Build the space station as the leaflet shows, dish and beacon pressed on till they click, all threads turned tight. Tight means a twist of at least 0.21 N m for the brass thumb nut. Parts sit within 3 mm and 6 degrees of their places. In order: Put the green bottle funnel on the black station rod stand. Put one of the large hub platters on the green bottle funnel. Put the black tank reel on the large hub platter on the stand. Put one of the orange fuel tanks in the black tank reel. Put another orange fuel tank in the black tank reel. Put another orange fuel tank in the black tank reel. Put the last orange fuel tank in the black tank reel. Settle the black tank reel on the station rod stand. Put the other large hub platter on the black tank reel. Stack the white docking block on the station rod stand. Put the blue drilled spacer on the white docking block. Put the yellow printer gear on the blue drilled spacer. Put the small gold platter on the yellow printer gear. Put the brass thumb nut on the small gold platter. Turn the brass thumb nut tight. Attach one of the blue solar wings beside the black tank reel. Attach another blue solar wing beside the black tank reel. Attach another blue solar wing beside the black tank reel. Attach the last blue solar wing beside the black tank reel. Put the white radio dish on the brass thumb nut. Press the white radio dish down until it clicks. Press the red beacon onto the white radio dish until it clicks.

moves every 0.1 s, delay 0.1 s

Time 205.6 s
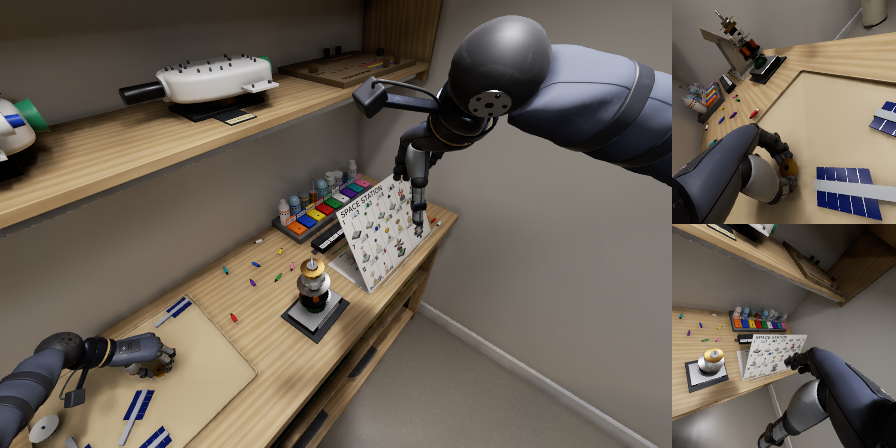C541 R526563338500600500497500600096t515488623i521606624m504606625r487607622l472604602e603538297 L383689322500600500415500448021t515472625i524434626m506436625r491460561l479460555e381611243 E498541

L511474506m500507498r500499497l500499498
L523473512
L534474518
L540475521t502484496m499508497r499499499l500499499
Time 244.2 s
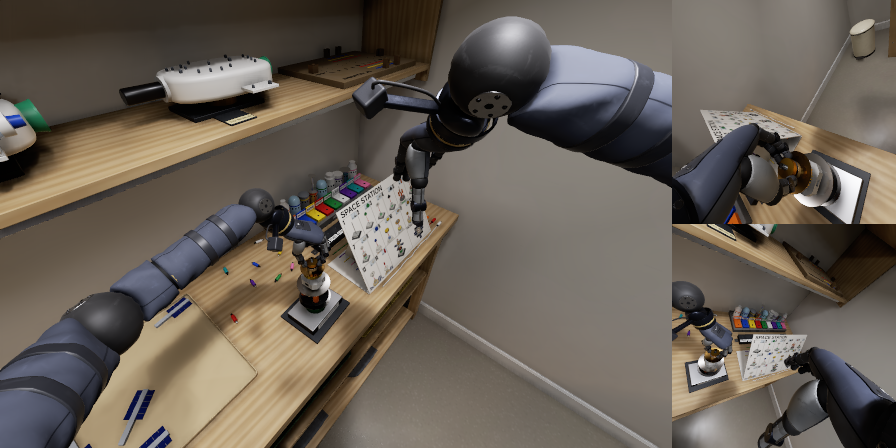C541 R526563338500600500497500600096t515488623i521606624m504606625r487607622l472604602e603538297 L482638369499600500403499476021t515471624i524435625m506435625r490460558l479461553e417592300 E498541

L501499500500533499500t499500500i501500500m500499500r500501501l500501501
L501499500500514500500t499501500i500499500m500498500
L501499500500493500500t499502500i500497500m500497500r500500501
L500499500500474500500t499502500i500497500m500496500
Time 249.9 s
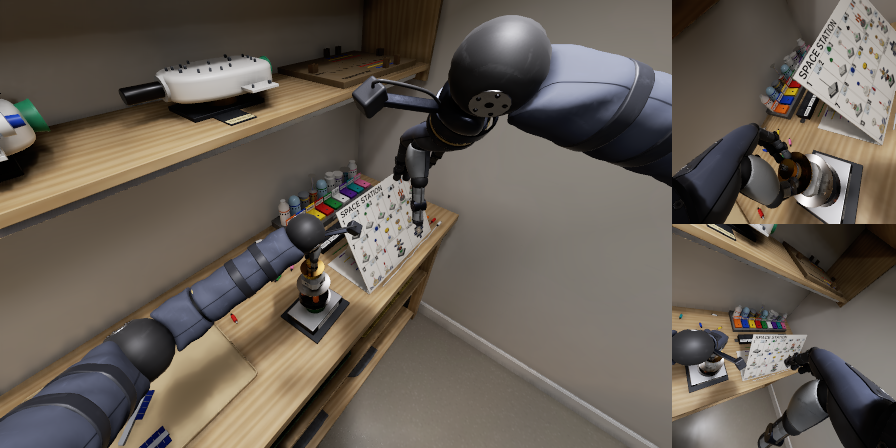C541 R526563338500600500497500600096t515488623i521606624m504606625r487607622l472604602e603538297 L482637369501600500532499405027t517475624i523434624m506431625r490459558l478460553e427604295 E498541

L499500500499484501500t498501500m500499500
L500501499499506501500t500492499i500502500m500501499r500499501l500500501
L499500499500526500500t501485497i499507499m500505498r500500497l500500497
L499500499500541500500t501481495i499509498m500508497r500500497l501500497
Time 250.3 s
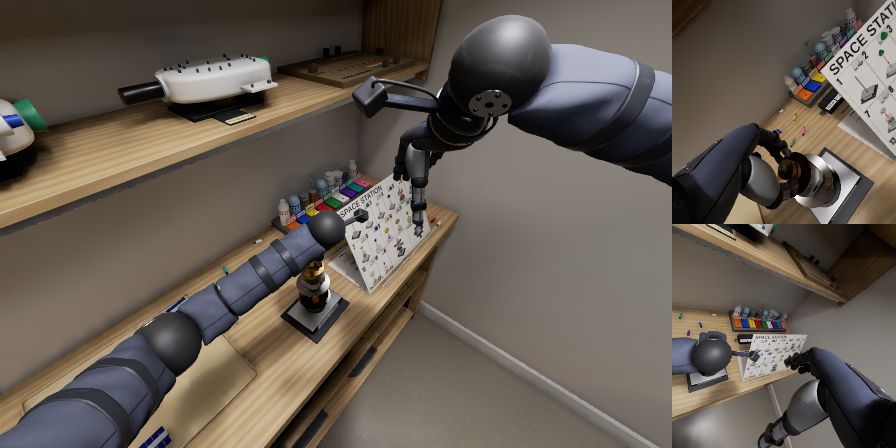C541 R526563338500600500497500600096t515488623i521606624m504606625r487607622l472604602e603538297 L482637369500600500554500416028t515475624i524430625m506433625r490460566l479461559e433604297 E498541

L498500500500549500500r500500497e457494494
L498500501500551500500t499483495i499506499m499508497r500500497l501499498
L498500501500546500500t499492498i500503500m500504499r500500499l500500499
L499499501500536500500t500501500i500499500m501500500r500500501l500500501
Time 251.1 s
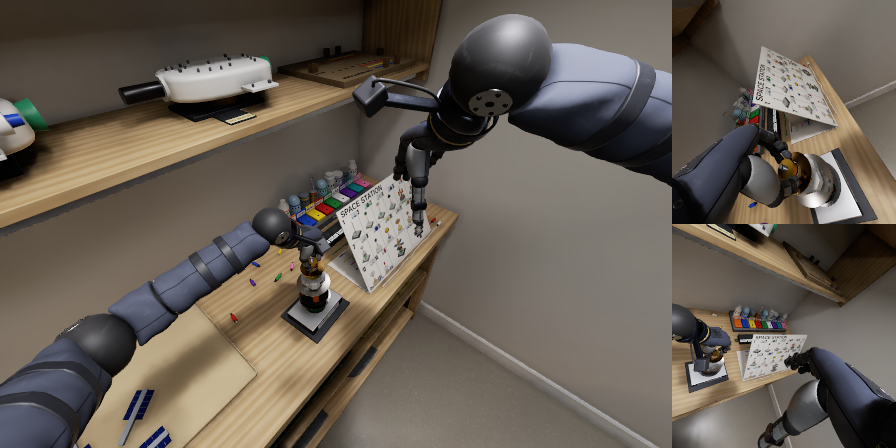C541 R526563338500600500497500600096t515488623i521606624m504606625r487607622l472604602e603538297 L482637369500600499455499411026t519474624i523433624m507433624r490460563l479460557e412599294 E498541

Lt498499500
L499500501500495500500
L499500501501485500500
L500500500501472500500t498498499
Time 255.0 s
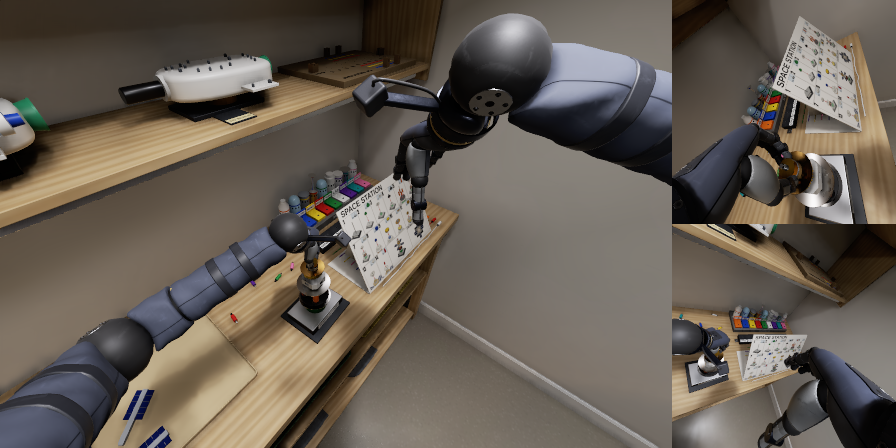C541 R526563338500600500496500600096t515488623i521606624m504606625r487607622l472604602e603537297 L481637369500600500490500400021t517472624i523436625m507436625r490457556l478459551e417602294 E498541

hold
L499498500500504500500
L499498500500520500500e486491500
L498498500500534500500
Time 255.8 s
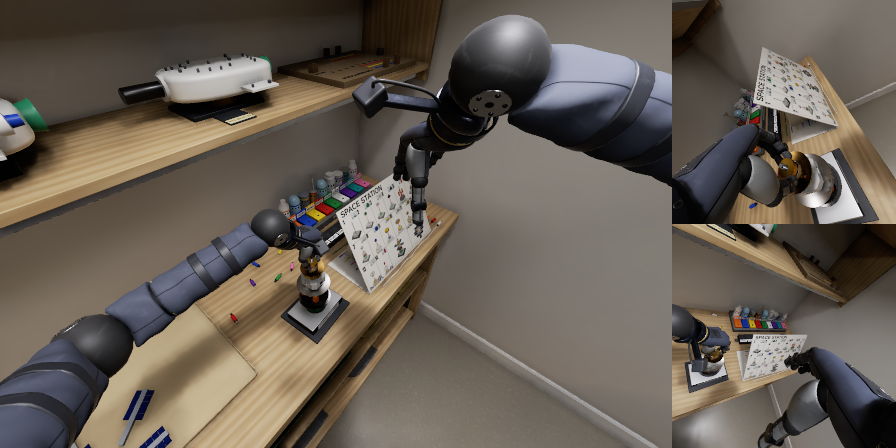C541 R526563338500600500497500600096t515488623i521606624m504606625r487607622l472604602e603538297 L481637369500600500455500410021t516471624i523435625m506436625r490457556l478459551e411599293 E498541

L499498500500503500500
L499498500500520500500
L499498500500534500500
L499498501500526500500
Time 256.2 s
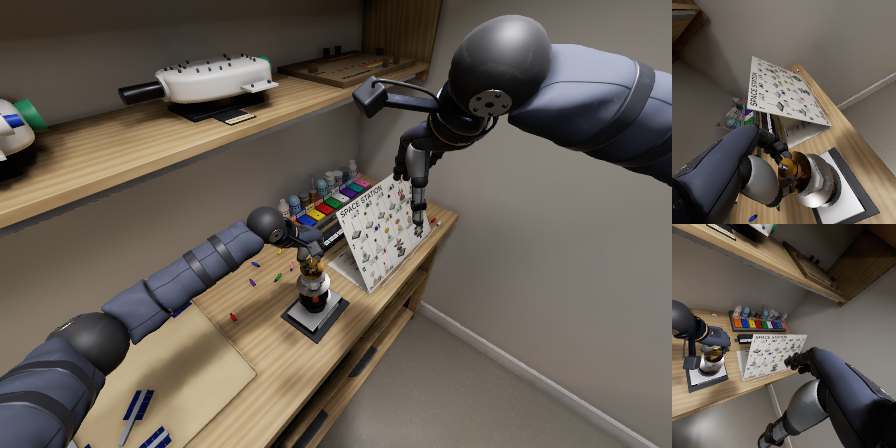C541 R526563338500600500497500600096t515488623i521606624m504606625r487607622l472604602e603538297 L481637369500600500439500420021t515471624i523435625m506436625r490457556l478459551e410598293 E498541

hold
hold
hold
L499498500500519500500
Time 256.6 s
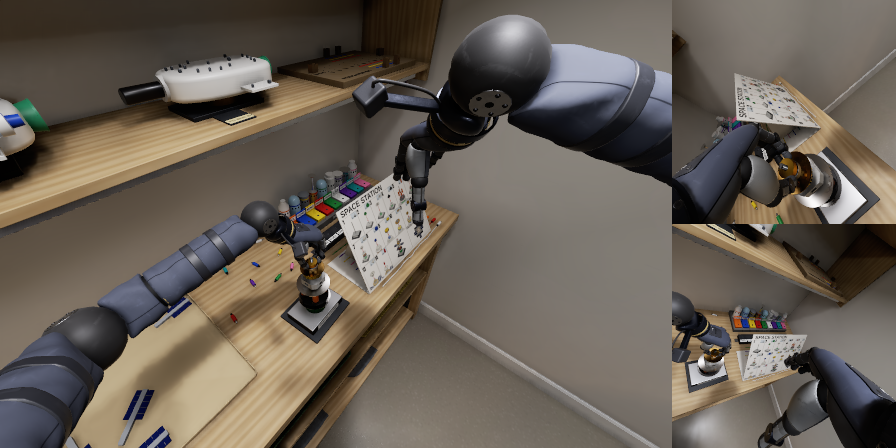C541 R526563338500600500497500600096t515488623i521606624m504606625r487607622l472604602e603538297 L481637369500600500428500431021t515471624i523435625m506436625r490457556l478459551e409596295 E498541

L499498500500536500500
L499498501500528500500
hold
L499498500500503500500
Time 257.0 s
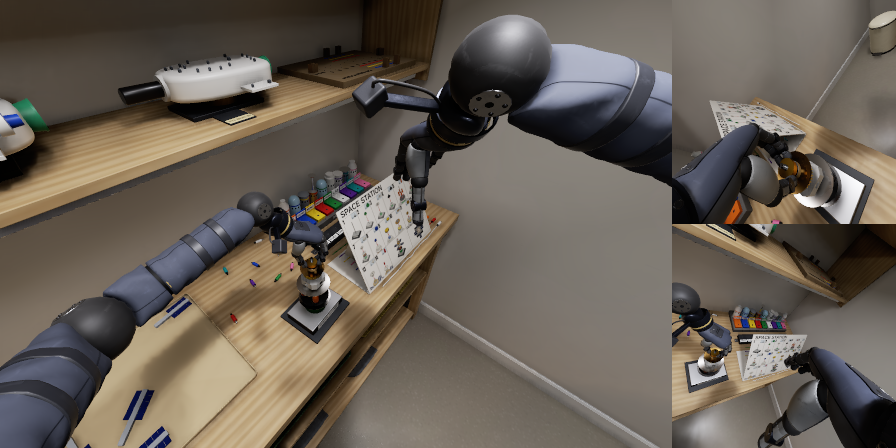C541 R526563338500600500497500600096t515488623i521606624m504606625r487607622l472604602e603538297 L481637369500600500409500459021t516471624i523435625m506436625r490457556l478459551e412594297 E498541

hold
L499498500500500500500
Lt495480494i499509497
hold
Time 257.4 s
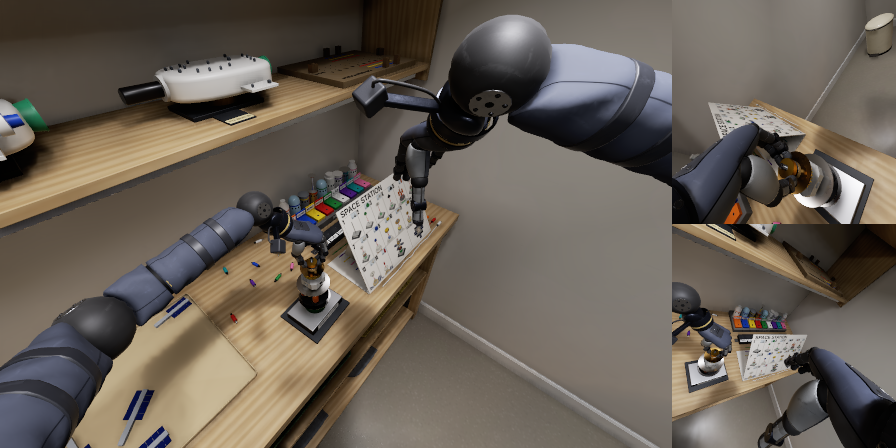C541 R526563338500600500497500600096t515488623i521606624m504606625r487607622l472604602e603538297 L481637369501600500408501460021t515471624i523435625m506435625r490457556l478459551e412594297 E498541

L499498500500503500500
L499498501500518501500
L499498501500533501500
L500498500500527500500
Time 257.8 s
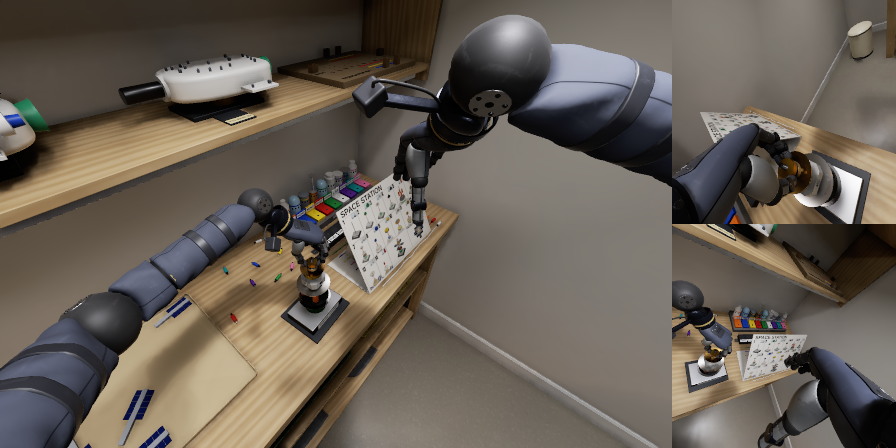C541 R526563338500600500497500600096t515488623i521606624m504606625r487607622l472604602e603538297 L481637369500600500403500476021t515471624i523435625m506435625r490457556l478459551e414593299 E498541

L500498500500512499500
hold
hold
L499499500500512501500
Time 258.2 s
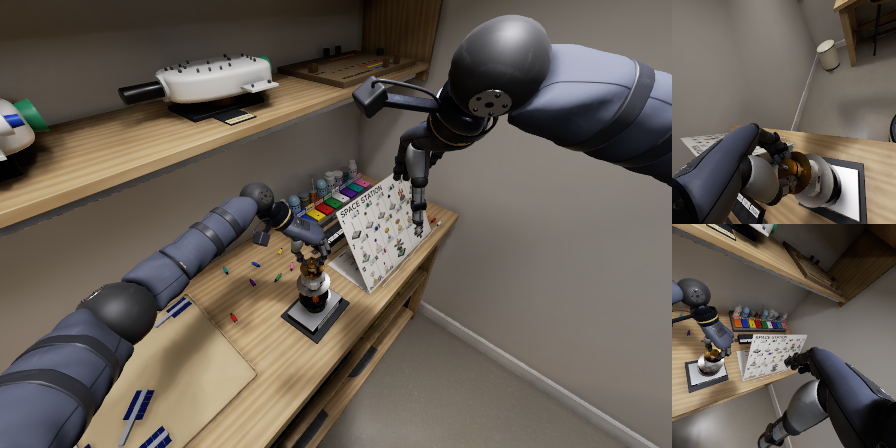C541 R526563338500600500496500600096t515488623i521606624m504606625r487607622l472604602e603538297 L481637369501600500400501493021t515471624i523435624m506435625r490457556l478459551e420591301 E498541

L500499501500522501500
L500498500500517500500
L500498500
L500498500500502500500
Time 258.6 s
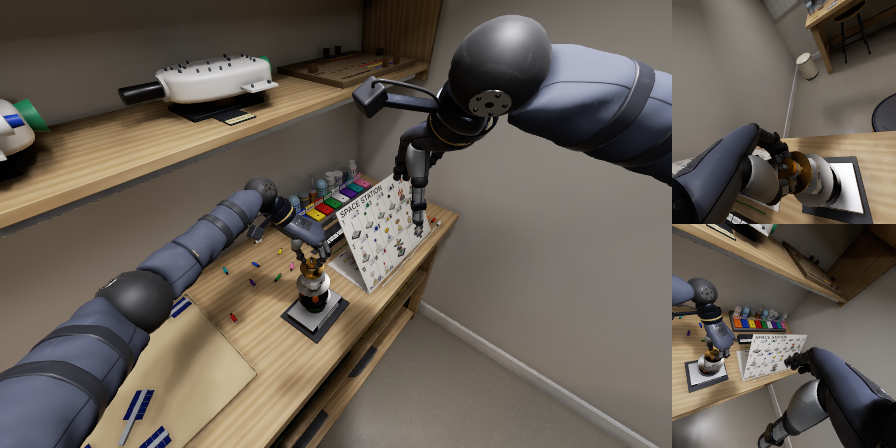C541 R526563338500600500497500600096t515488623i521606624m504606625r487607622l472604602e603538297 L481637369500600500401500514021t515471624i523435624m506435625r490457556l478459551e425588304 E498541

hold
Lt496486495i499507498m500510496
Lt499495499i500503500m500503499
Lt500501500i500499500m500499500
Lt500502500i500498500m500498500
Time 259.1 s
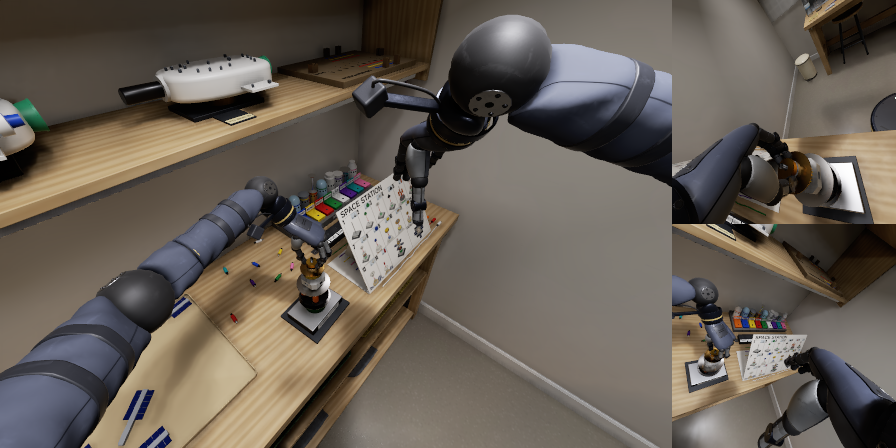C541 R526563338500600500497500600096t515488623i521606624m504606625r487607622l472604602e603538297 L481637369500600500401500515022t515472624i523434625m506434626r490457556l478459551e426587304 E498541

Lt499503500i500497500m500497500
Lt499503500i500497500m500497500
hold
Lt500502500i500499500m500498500r500502503l500501501
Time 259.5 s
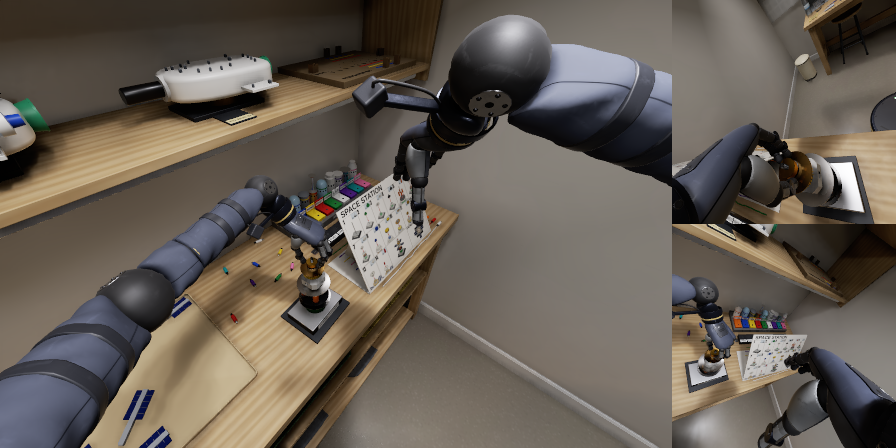C541 R526563338500600500497500600096t515488623i521606624m504606625r487607622l472604602e603538297 L481637369500600500401500515029t515475624i524431625m506431626r490457556l478459551e426587305 E498541

L500501500500498500500r500503504l501502505
L500500500500489500500r500502507l500501504
L500500500499478500500l500501503
L499500500499465500500r500501503l500500502
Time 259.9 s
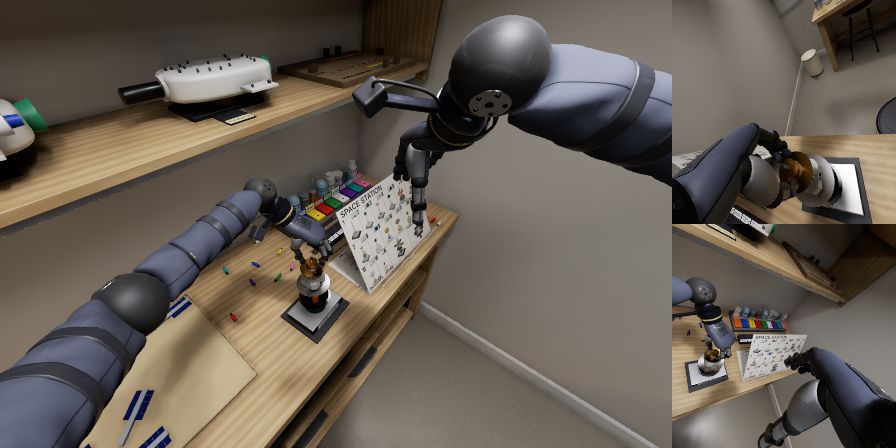C541 R526563338500600500497500600096t515488623i521606624m504606625r487607622l472604602e603538297 L481637369500600500400500504031t515476624i524430625m506429626r490460562l478460555e424588304 E498541

L499499499500456500500r500500502
L500499498500453500500m501500499r500500502l501500502
L501499499500453500500r500500502
L502500500500454499500r500500502l500500502
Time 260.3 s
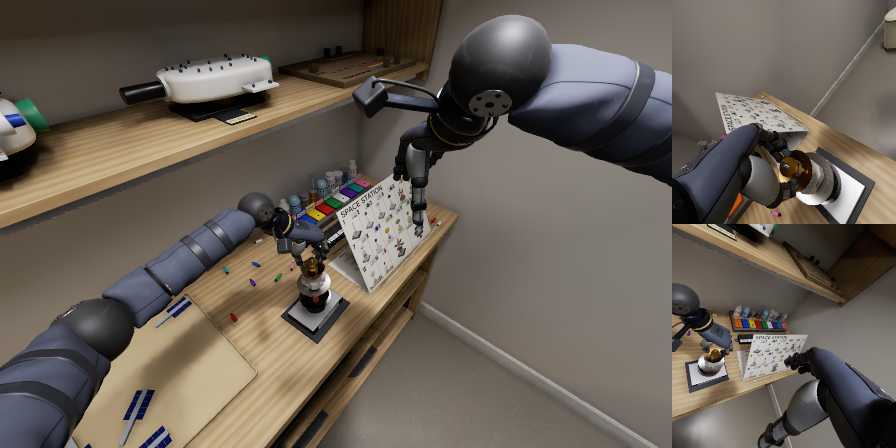C541 R526563338500600500496500600096t515488623i521606624m504606625r487607622l472604602e604538297 L481637369499600499418499443031t515476624i524430625m506430625r490460565l479460557e412594297 E498541

L502500500500453499500l500500502
L501500500500451500500
L500500501500449500500
L500500501500448500500
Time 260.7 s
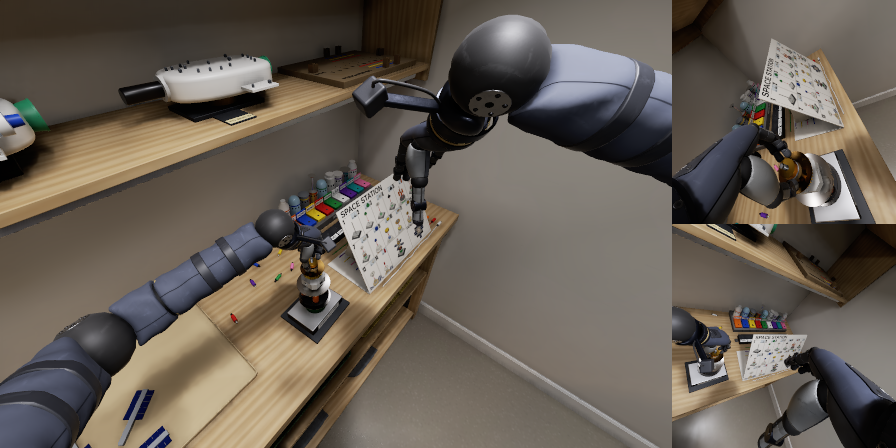C541 R526563338500600500497500600096t515488623i521606624m504606625r487607622l472604602e603538297 L481637369500600500474500403031t515476624i524430625m507429625r490460566l478461559e412599294 E498541

L500500500500447500500
L500500500500452501500
L500500500499462501500
L500500499499475501500t500495500i500504500m500504500
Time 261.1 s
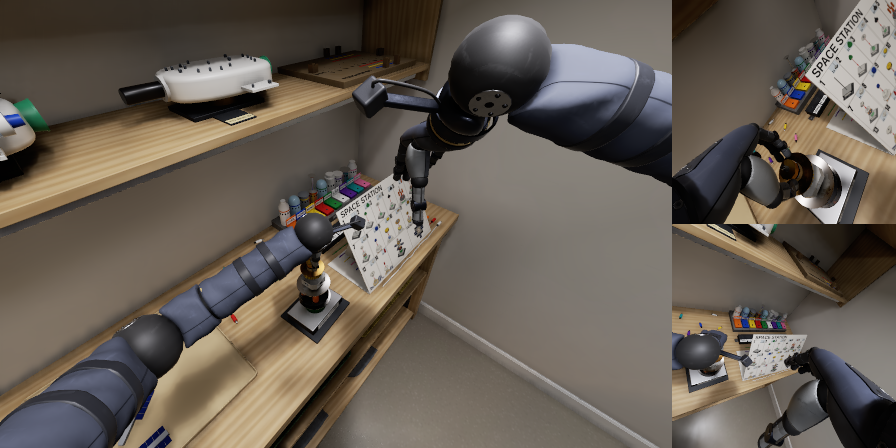C541 R526563338500600500497500600096t515488623i521606624m504606625r487607622l472604602e603538297 L481637369501600501544500410031t515476624i524430625m507429625r490460566l478461560e427603296 E498541

L499500499499488501500
Lt500495500m500504500
L499500500t500501500i500504500m500504500
Lm500504500
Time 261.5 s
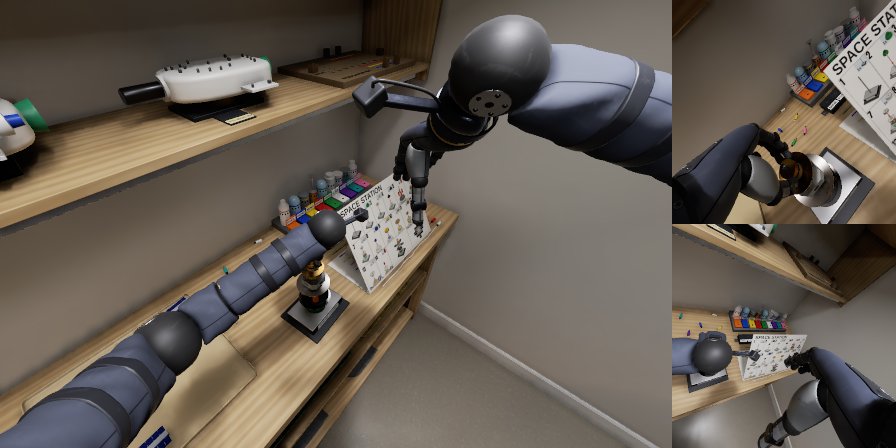C541 R526563338500600500496500600096t515488623i521606624m504606625r487607622l472604602e603538297 L481637369501600500558500419025t515474625i524434625m507434625r490460566l478461560e434603297 E498541

Li500499500m500505500
Lt500490498i500502499m499502499r500500499
Lt501480495i499506498m499505498r500500497l501500498
Lt502478494i499508498m499506497
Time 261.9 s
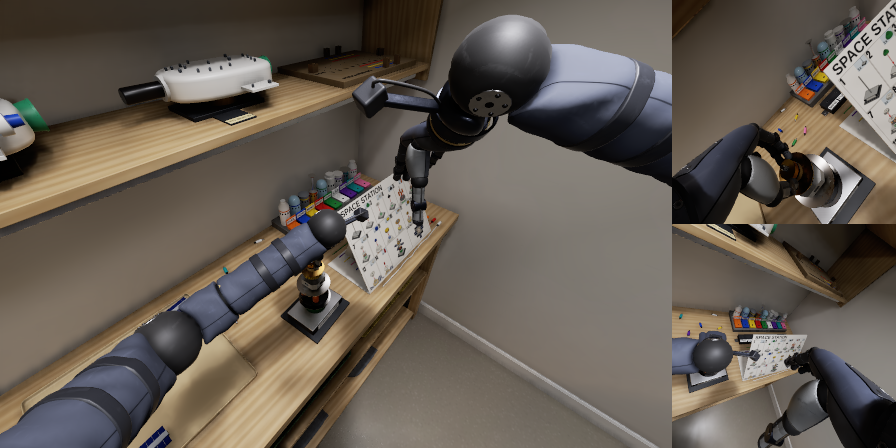C541 R526563338500600500497500600096t515488623i521606624m504606625r487607622l472604602e603538297 L481637369500600500558500419023t515474624i524435625m506436625r490460566l478461559e434603297 E498541

Lt501482495i499507498r500500497l501500497
Li499508498m500508497r500500497
Lt501482495r500500497l500500498
Lr500500497l500500498
Lt501481494m500508497r500500497l500500498
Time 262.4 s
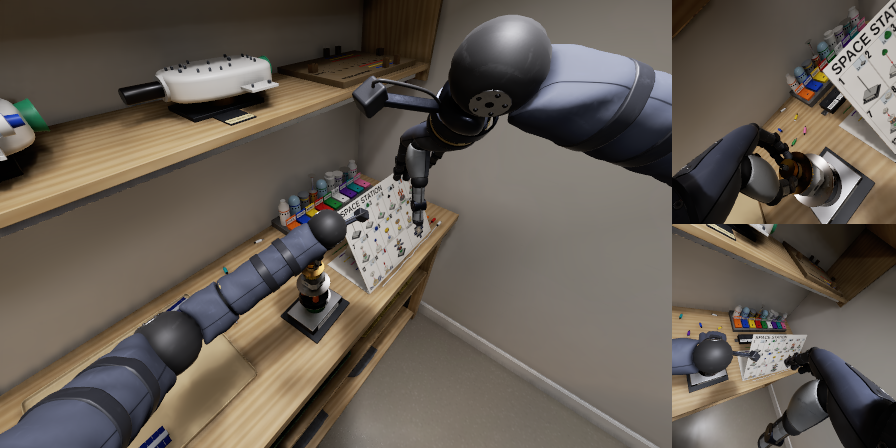C541 R526563338500600500497500600096t515488623i521606624m504606625r487607622l472604602e603538297 L481637369500600500558500419021t516472624i524436625m506436625r490460561l479460556e434603297 E498541

Li498508498l500499498
L499500500500506500500t501480494i498509498m500509497r500499497l500499498
L499500501500517500500m500509496l500499498
L499500501500526500500t500478493i499510497m499510496l500499498e474498497
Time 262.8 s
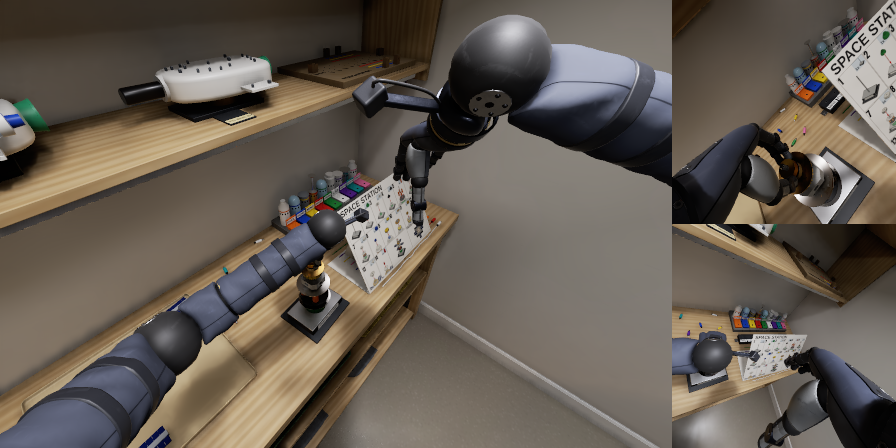C541 R526563338500600500497500600096t515488623i521606624m504606625r487607622l472604602e603538297 L481637369500600500555500417021t516472624i523436625m506436625r490460558l479460553e433603297 E498541

L499500500500529500500t499476492i499511497r500499499
L500500500500524499500i499511496l500499499
L500500501500513499500t496476492r499499499
Li499512496r499499499
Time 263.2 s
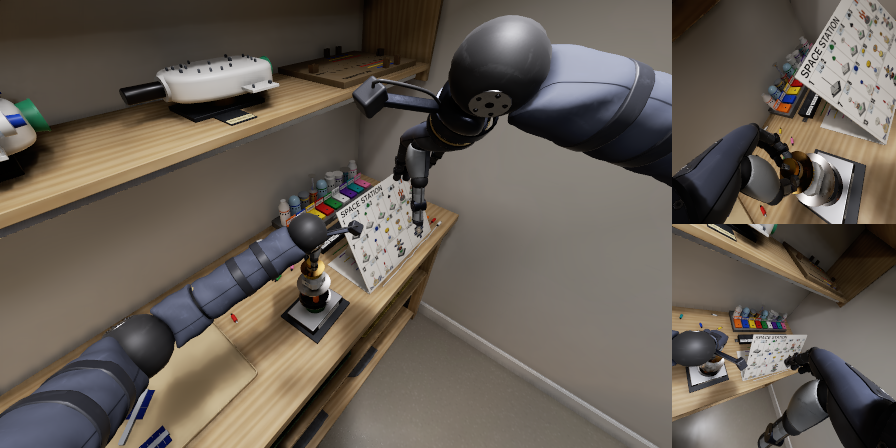C541 R526563338500600500497500600096t515488623i521606624m504606625r487607622l472604602e604538297 L481637369500600500522500402021t519472624i523435625m505438624r490459557l478458551e424603296 E498541

hold
hold
L501500500500509500500
L501499500500517500500
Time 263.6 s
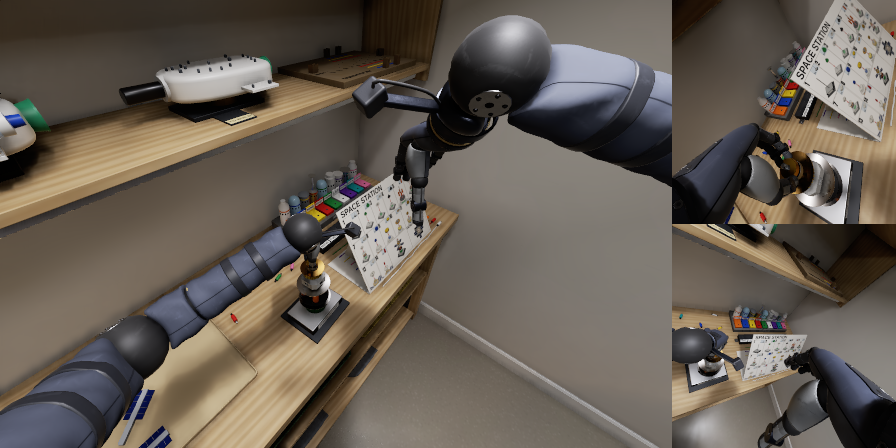C541 R526563338500600500497500600096t515488623i521606624m504606625r487607622l472604602e603538297 L481637369500600500519500402020t517472624i524436625m505438624r490458556l478458551e422603295 E498541

L501499500500513500500
hold
Lt497476492m501506497r500499500
hold
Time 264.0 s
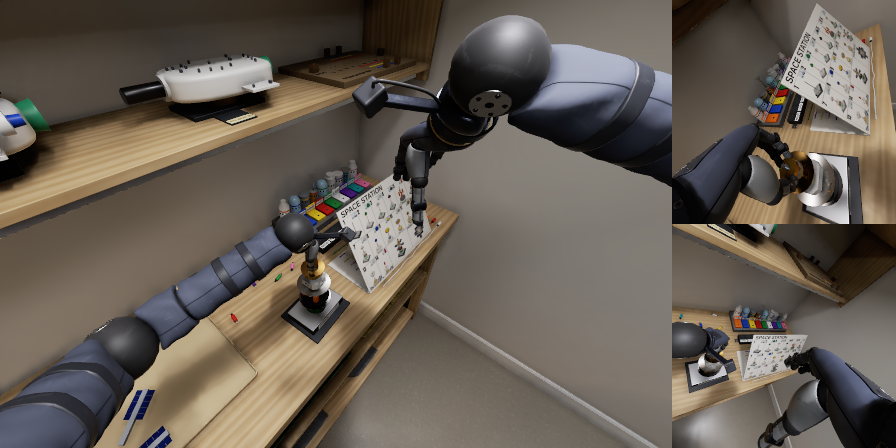C541 R526563338500600500497500600096t515488623i521606624m504606625r487607622l472604602e604538297 L481637369500600499503499400020t517472624i524435625m505439624r490458556l478458551e420602294 E498541

L501500500500504500500
L501500500500520500500
L501499500500534500500
L501499500501526499500
